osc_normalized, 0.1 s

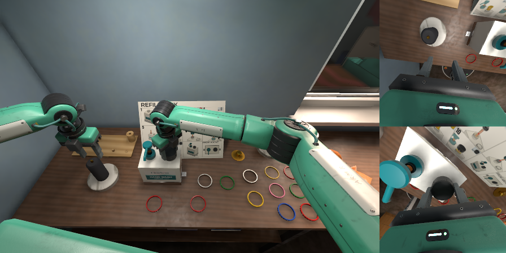R 524 174 182, 0 -1 -100, 86 -52 0, 55. L 416 430 250, 0 0 -100, 15 -99 0, 51. Base. Camera 135 18 749, 69 13 -71, 18 -98 0

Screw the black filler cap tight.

[0.000, 0.000, 0.000, -0.003, -0.002, -0.325, 0.05, 0.000, 0.000, 0.000, 0.000, 0.000, 0.000, 0.08, 0.000, 0.000, 0.000]
